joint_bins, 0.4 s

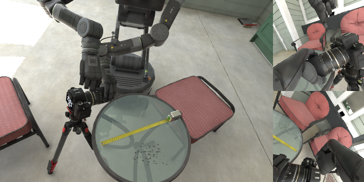R joints 76 36 -65 91 -144 62 -151, 673 -166 729, 20 -14 -97, 92 37 14, 0, tips 21 44 80, 17 48 125, 6 43 75, -10 40 66, -22 39 60. L joints 65 -16 -95 52 -10 -84 135, 594 -142 592, 56 -15 -82, -70 -61 -37, 73, tips 15 -2 124, 21 -91 126, 4 -91 125, -12 -90 121, -28 -88 110. Torso joints 136. Camera 1098 -70 1244, -65 12 -75, -1 99 17

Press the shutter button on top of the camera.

136 128 130 134 134 139 128 0 128 128 128 128 128 128 128 128 128 128 128 128 128 128 128 128 128 128 128 128 128 128 155 128 128 128 128 128 128 128 128 128 128 128 128 128 128 128 128
